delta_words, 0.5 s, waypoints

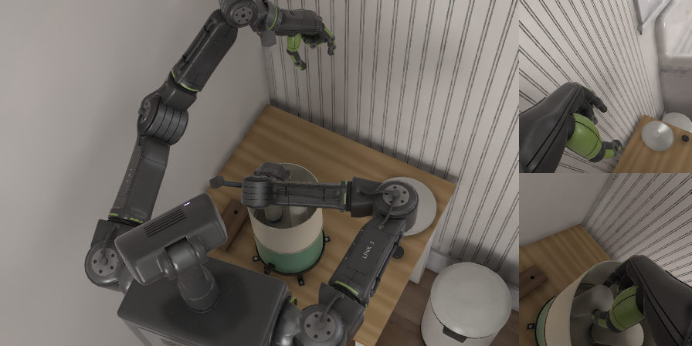R -126 1463 800, 0 100 0, 25 0 97, 23, tips 15 20 124, 15 72 125, 7 44 64, -10 41 57, -22 41 51. L 5 1122 935, 24 96 -14, -91 17 -38, 33, tips 15 -14 124, 15 -80 126, 6 -43 74, -10 -40 66, -21 -39 60. Base. Camera 1771, -9 86 50, 99 10 0

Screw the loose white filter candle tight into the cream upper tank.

R left 1 near 1 cw 55 tipright 1 close 14t502522494i503476494m500501499r499501499l501500500 L left 1 close 1t500500500i500500500m500500499r500500499l500500500 B500500500
